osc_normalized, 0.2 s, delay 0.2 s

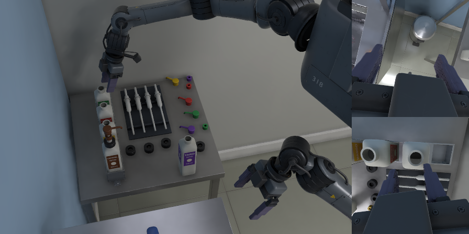R 395 -723 986, 29 -5 -96, -17 -99 0, 46. L 350 -3 1124, 47 -15 -87, -30 -96 0, 94. Base. Camera 864 371 2243, -36 -51 -78, -81 58 0

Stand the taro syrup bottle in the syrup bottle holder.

[-0.086, 0.235, 0.014, 0.011, 0.006, -0.041, 0.03, 0.000, 0.000, 0.000, 0.000, 0.000, 0.000, -1.00, 0.000, 0.000, 0.000]
